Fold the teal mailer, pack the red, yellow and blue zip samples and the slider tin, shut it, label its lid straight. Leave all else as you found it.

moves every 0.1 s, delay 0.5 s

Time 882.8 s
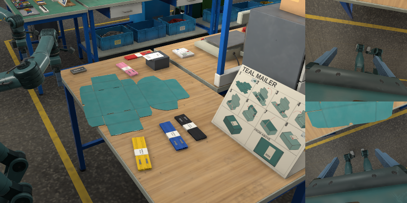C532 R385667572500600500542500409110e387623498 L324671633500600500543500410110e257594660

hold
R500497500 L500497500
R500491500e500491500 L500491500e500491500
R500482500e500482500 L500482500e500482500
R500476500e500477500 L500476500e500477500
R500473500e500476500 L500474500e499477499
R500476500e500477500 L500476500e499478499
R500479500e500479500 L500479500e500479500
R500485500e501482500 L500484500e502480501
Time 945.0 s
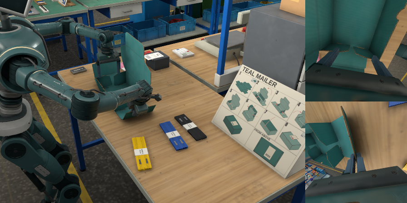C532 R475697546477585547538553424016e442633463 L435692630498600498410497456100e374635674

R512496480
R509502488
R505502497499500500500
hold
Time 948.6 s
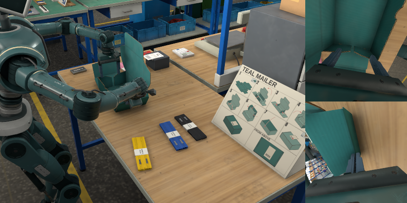C532 R466689563469572562532569435003e445634467 L436693631499600498410498457087e374636673

hold
hold
hold
R502502501
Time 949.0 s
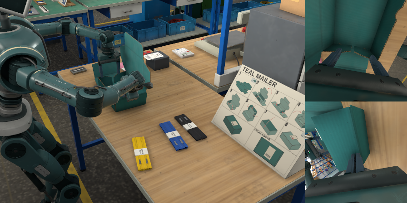C532 R463685568469571564531571437003e446634469 L436693631499600498410498457087e374636673

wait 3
R500502506500500500540
R497503510500500500540
R495507515500500501540
R493511517499500500534
R494513515494500497500
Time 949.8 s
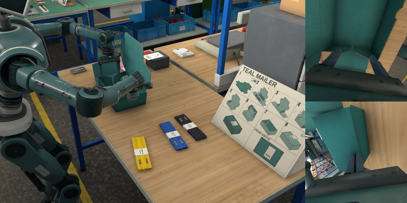C532 R463686568469571564531571437003e446634469 L436693631499600497410498457087e374636673

R495513513489500495500
R497512510484499495500
R499512505480498495500e513484530
R500513503476498496500e514482539
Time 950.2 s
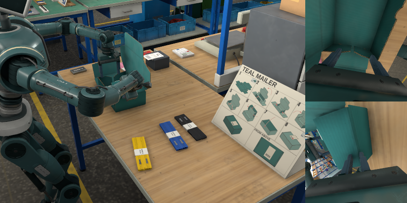C532 R461688573469571564531571437031e447635472 L436693631499600497410498457087e374636673

R501514502473497498497e513483546
R500516501472496500496
R499517499472496502490
R498519499475496503503
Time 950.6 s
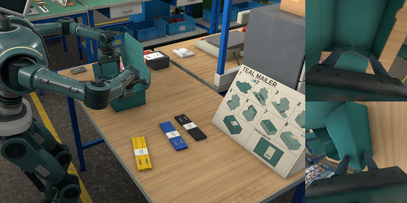C532 R459692577474584547537554424047e452631482 L436693631499600498410498457087e374636673

R496521500479497503500
R498520499485498503500
R500516498490498502500
R501509499494499501500
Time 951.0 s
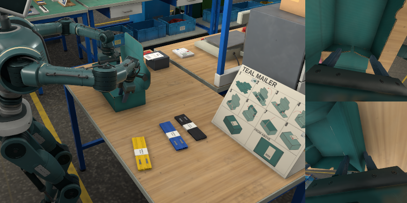C532 R459697577473596510541521411038e456626501 L436693631499600498410498457087e374636673

R501504500
hold
hold
R502503499500500500460
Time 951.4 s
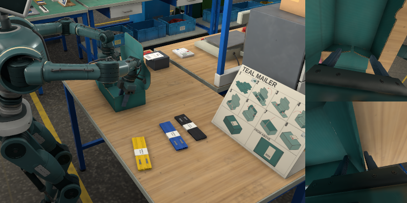C532 R458704576469594487544502410047e455629516 L436693631499600497410498457087e374636673

R503503496500500500460
R504503494500500500460
R505503492499500500461
R505503493
R504502495
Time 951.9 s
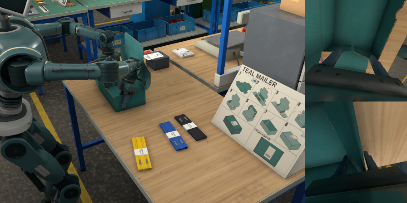C532 R458705576470594485544500410047e455629517 L436693631499600497410498457087e374636673

R503502497
hold
hold
hold
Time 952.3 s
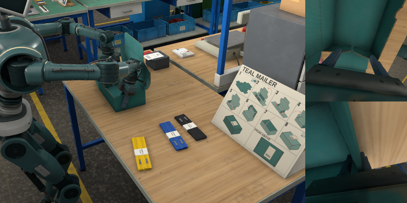C532 R459705574470594485544500410019e455629515 L436693631499600497410498457087e374636673

hold
hold
hold
hold
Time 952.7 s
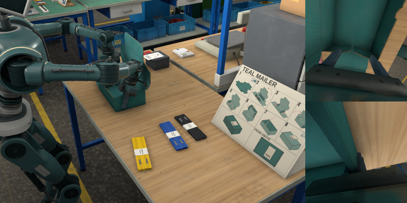C532 R459706573470594486544500410009e455629514 L436693631499600497410498457087e374636674

hold
R502502500500500500507
R502508500
R502514500
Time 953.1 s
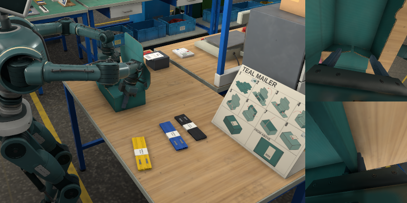C532 R459706573470594485544500410009e455629514 L436693631499600497410498457087e374636673

R502518500e499506504
R501521499
R500522499
R499522498
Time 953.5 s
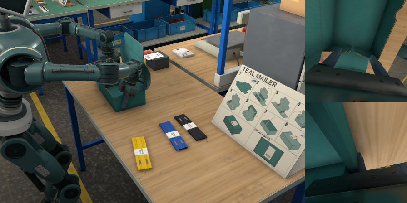C532 R459706573470594485544500410009e455630514 L436693631499600497410498457087e374636673

R498519498497501506507
hold
hold
R497518497
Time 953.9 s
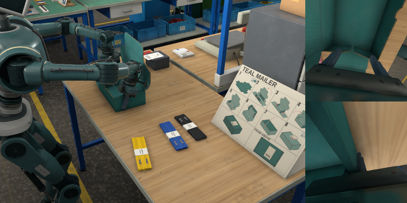C532 R460708573474596487545500411010e455629514 L436693631499600497410498457088e374636673

hold
hold
R497522497496501508510
R497525497496501508508
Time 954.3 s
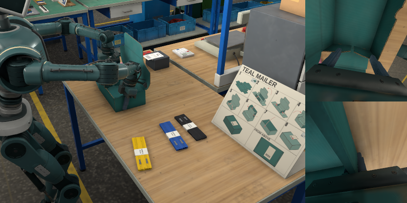C532 R461708573476596488545500410010e455629513 L436693631499600497410498456087e374636673

R497525497
R496524495494500509500
hold
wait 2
R495520495493500510482 L495496504501499501460
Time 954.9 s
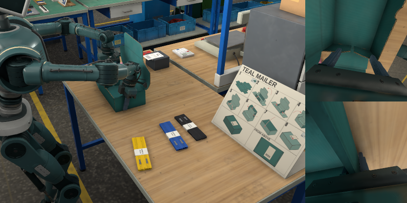C532 R461709574477597490544501410018e455630513 L436693631499600497410498456087e374636673

R495517495 L490478507501496501460
R495514494 L489469511501488500460
R495511495 L488474516501479500460
L486482520501472500460
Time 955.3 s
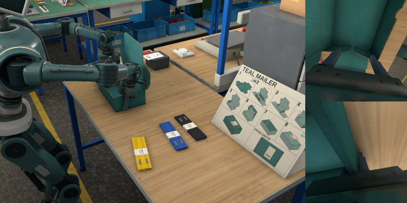C532 R461709574478597491544502410018e455630512 L436693631499600497410498456087e374636673

R495511495494499510500 L486486522501468499460
L487490521500467500460e478493511
L488492521499466500467e480493509
L489495519499466501500e481496508
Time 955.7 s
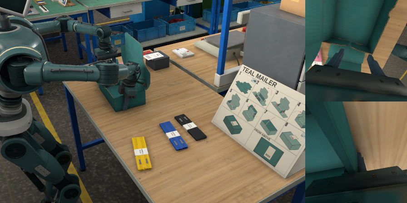C532 R461709574478597490544501410009e455629512 L431684634498600499416498445062e369632677

L491498517498466501500e483500506
L493500516498467501500e483498506
L493501516498467501500e484499505
L492500516498467501500
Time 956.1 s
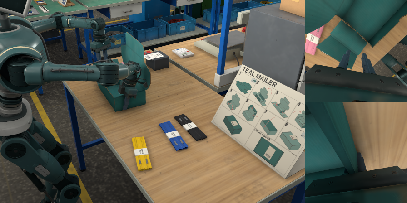C532 R461709574477597489544501410009e455629513 L425678643500600499450500413026e359629682

L492500517497468500500
L491504521493473499500
L489509524489481497500
L488517528484489494500
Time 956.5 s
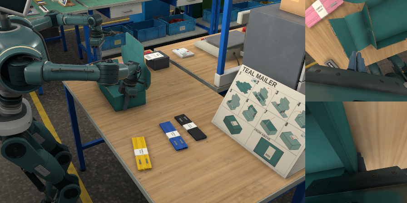C532 R461709574477597490544501410009e455629513 L420676650501600498497498400003e352628685

L490524526481497490500
L496534515478500488500
L503542501477500488500
L510544488480500490500
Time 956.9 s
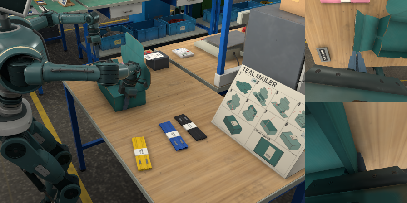C532 R461709574477597490544501410009e455629513 L416677658504600491539490408003e341629687

L512540482484500492500
L509525486491500495500
L504510495
hold
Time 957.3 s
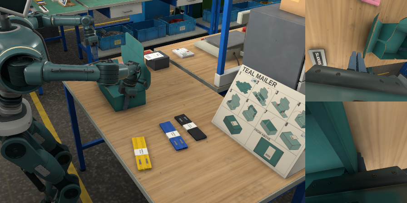C532 R461709574477597489544501410009e455629513 L412688665518591463540459418003e327634687

hold
L507503491499500500500e504500500
L511503481498500500500e509502500
L514499475498500499500e511502500
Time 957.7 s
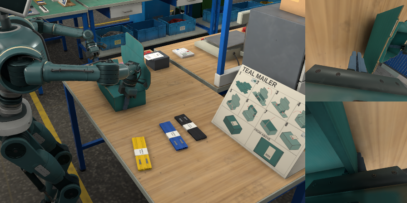C532 R461709574477597490544501410009e455629513 L415701659527580446535440428003e327639686

L513493476498500499500
L514486475497500499500
L515480473495500499500
L515479472494500498500
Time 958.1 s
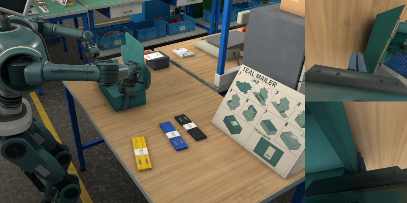C532 R461709574477597489544501410009e455629513 L416702657528579446535439429003e329639686

L514481473494500497500
L513483476495500498500
L511487481497500499500
L507494489
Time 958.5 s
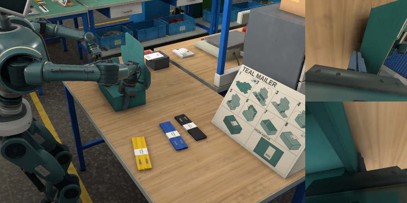C532 R461709574477597490544501410009e455629512 L421697646529577443534436431003e333639686

hold
L502501500499500500500
hold
hold
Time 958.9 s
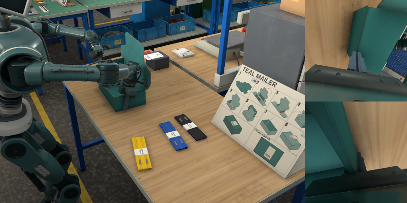C532 R461709574477597490544501410009e455629512 L427689636532572438532430436003e337640686

hold
hold
L502502501
L503502501
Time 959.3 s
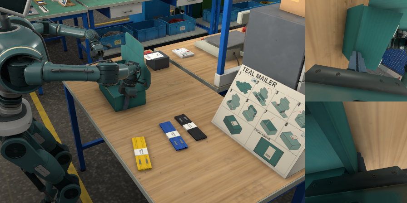C532 R461709574477597490544501410009e455629512 L427688634532571437532429437003e337640686

hold
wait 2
L504502496500500500540
L506503491500500500540
L508506487500500500539
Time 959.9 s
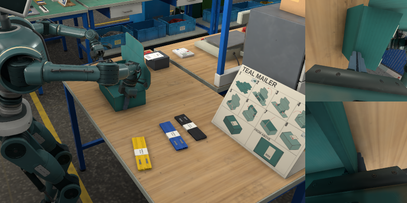C532 R461709574477597490544501410009e455629513 L428688634532571437532429437003e338641685

L509510485501500501500
L509513486505500503500
L508513488510500506500
L506513491514501510500
L504513494516502513500e533490494
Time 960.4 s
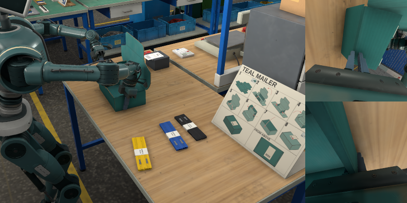C532 R461709574477597490544501410009e455629512 L429688631532571437531429437021e340642685

L504514495516502516500
L504516495516503520500
L502518495515504522500
L500521495514504523500
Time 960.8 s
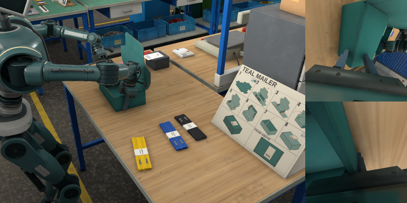C532 R461709574478597489544500410009e455629512 L432693626528578445535438430047e348641684

L498523495511504521500
L497523496509503518500
L497522497506503514500
L498519498504502510500
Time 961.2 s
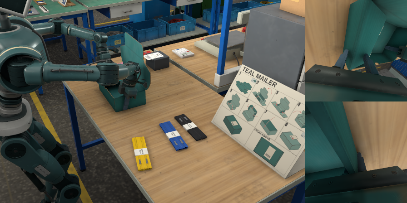C532 R461709574478597489545500410009e455629512 L432696626504594466544468416047e366637678

L500512499
L501506499500500502500
hold
hold
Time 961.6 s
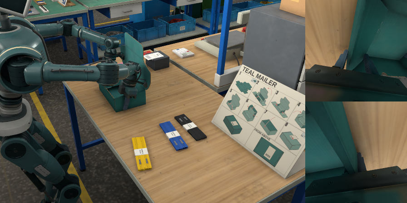C532 R461709574477597489545500411009e455630513 L431704625476596483546495411048e380638669

L500503502499500500490
L499503504499500500490
L499503505499500500490
L498504506499500500490
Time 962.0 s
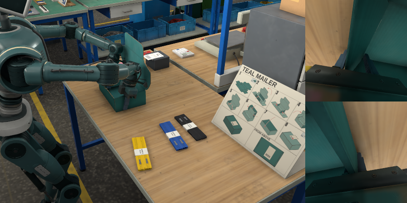C532 R461709574477597489545500410009e455630513 L431707625470594486545501411047e382639666

L498504506499500500490
L498504507500500501490
L498503505500500501490
L499503504500499501490
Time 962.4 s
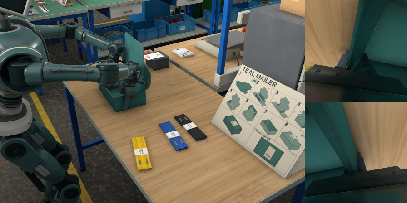C532 R461709574477597489545500410009e455630513 L430707626470594485544501410037e381639667

L500502503500499501490
L500502502500500501490
L501502501499500500491
L501502500499499500492
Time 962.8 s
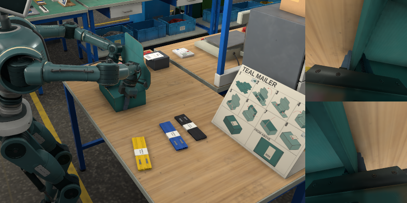C532 R461709574477597489544500410009e455630513 L429708627470594485544500410024e380640668

L501502499500499500493
L502502499500500500494
L502502498499500500494
L502502498499500500495
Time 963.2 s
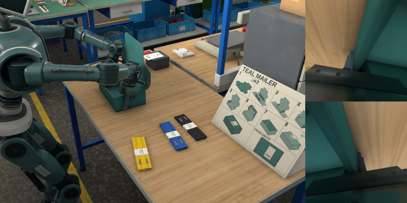C532 R461709574477597489544500410009e455630513 L429708628469594486544501410014e379640668

hold
hold
hold
hold
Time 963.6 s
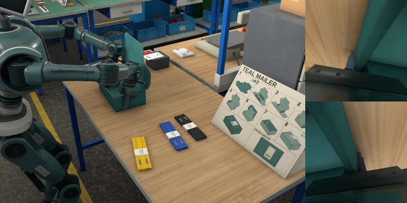C532 R461709574477597489545500410009e455630513 L429708629470594486544501410010e379640669

hold
hold
hold
hold
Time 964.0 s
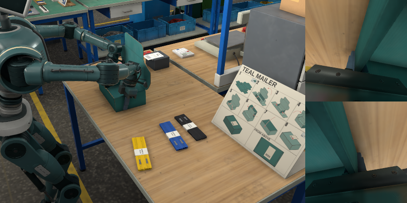C532 R461709574477597489545500410009e455630513 L429708629469594486544501410009e379640669

L503509497499500500507e500500499
L503515497
L503519498499500500507
L502521497
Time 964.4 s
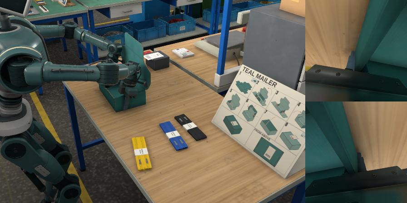C532 R461709574477597489545500410009e455630513 L428708629469594486544501410009e379640669

L501522497497499502500
L500521497
L499520496496499505507
hold
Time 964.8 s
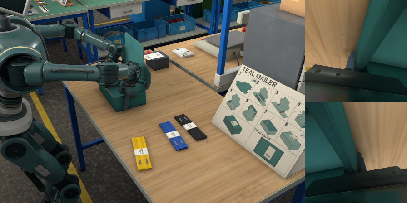C532 R461709574477597489545500410009e455630513 L429709629470595487544502410010e380639668

hold
hold
hold
hold
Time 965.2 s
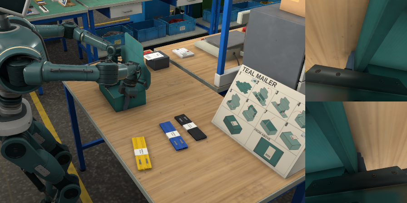C532 R461709574477597489545500410009e455630513 L430710629475596489544501410011e379640669

hold
hold
hold
hold
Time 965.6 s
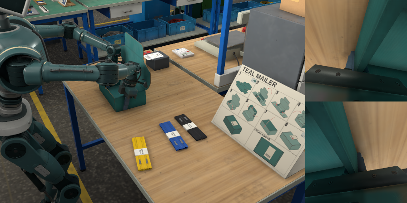C532 R461709574477597489545500410009e455630513 L430711629475596489544501410012e379640669

L498519496495500507510
L498521496495500507507
L498524496
hold
L495523498
L494522498497501511500
hold
L494522498
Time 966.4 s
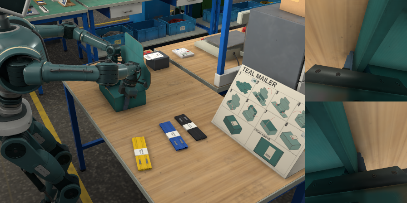C532 R461709574477597489545500410009e455630513 L430711629477597488545499411019e378640669

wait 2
R495502496495500509526 L494507498497501511516
R495493496 L494494498
R496487497 L495486498
R498481499498501503500e501489503 L498481498498501505500
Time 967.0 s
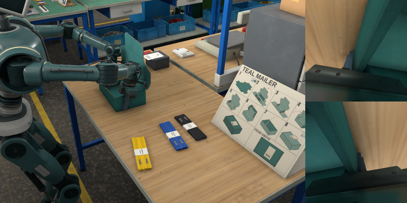C532 R461709574477597489545500410009e455630513 L431711629479597487545498411019e378640670

R503474502502501497500 L502473501501501498500e500482504
R508468504505500490500 L506468504505500491500e495478508
R510465505507500487500 L509464505507500487500e491478510
R508466503507500486500 L506466505507500487500e490480510
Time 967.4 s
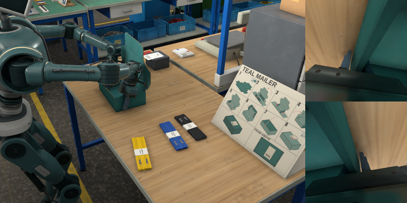C532 R460706573472595486545500411032e455629513 L430708628473595486545500411035e379639669

R504466498507500487500 L500465505507500487500
R500467493506500487500 L494467504506500487500
R499479493504500492500 L494480502504500492500
hold
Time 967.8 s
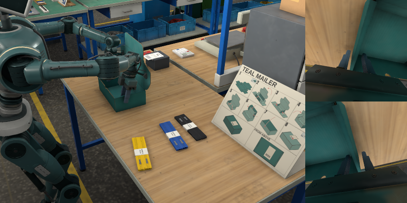C532 R463693574483598492544500410035e456619508 L432695630483598492545500410035e377632672

L500501500
R500502501
hold
L500501500
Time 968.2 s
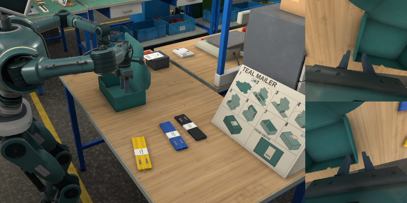C532 R463680572501600501544500410035e454610499 L431682631501600500545500411035e371624677

R499501500 L500501500
R499500499 L499501500
hold
hold
